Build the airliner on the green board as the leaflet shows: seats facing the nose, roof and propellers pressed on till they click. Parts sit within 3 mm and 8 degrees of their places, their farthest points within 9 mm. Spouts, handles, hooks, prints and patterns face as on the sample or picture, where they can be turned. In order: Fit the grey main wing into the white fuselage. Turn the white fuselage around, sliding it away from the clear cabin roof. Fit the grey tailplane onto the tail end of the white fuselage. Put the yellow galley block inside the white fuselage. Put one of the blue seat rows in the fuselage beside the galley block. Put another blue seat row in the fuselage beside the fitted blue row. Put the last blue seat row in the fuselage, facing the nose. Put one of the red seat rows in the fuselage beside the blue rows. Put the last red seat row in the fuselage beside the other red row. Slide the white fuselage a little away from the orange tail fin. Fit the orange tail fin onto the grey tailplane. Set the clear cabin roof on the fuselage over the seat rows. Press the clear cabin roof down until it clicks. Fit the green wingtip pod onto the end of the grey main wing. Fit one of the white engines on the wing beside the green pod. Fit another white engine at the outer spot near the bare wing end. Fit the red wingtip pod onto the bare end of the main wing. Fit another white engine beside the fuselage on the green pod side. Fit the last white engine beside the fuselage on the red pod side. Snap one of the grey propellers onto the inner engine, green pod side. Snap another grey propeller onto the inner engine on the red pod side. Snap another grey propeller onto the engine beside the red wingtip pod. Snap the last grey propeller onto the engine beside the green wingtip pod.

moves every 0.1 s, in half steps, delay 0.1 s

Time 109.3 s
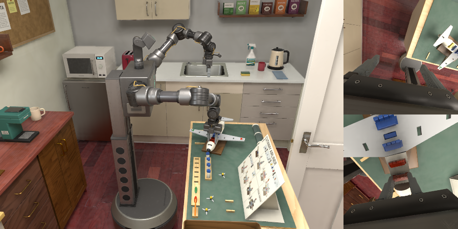C527 R560744625500600500592500461036e533644580 L568675760500600500493500400110e514598790

R497514499
R497518499
R495520499501498502500
hold
hold
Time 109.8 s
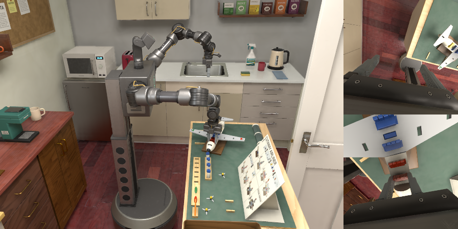C527 R560746625500600500592500461036e533645580 L568675760500600500493500400110e514598790

hold
hold
R498504501499500503536
R498502501
R500510500
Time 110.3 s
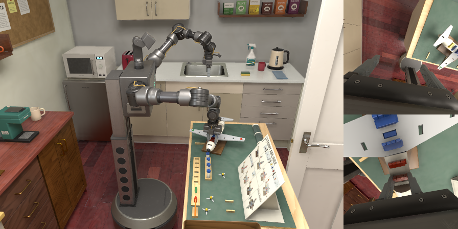C527 R560746625499600500592500461052e533645580 L568675760500600500493500400110e513598790

R500520500500500500500
R502528499
R502526499
R502516499
hold
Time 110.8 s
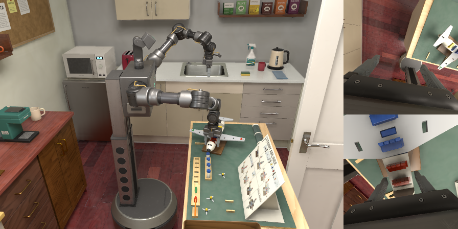C527 R560751625500600500592500461072e534649581 L568675760500600500493500400110e513598790

hold
R497500499500502500469
R499500498
R500500500500500500500
hold
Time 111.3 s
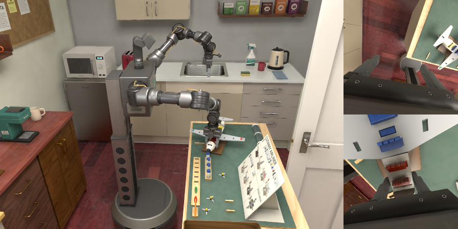C527 R560751625500600500592500460053e534649581 L568675760500600500493500400110e514598790

hold
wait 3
R506500510
R510500522
R517500534
R521500541
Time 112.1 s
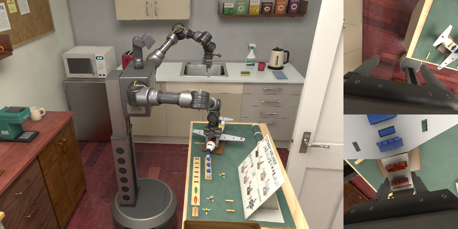C527 R561751627500600500592500460053e535649584 L568675760500600500493500400110e514598790

R521500541
R517500534
R510500522
hold
hold
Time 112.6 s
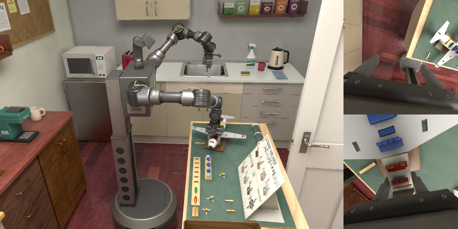C527 R565751633499600500592500461053e537650590 L568675760500600500493500400110e514598790

hold
hold
R501500502500500500500
hold
hold
hold
R500500500
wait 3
R500500500500500500516
hold
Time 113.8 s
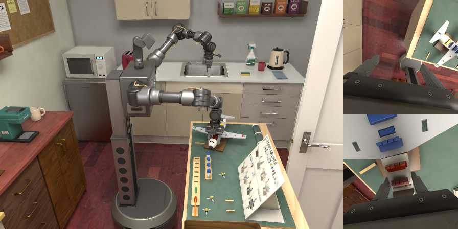C527 R565751633499600500592500461053e537650590 L568675760500600500493500400110e513598790

hold
hold
hold
hold
R500494500
R501478502502500499500
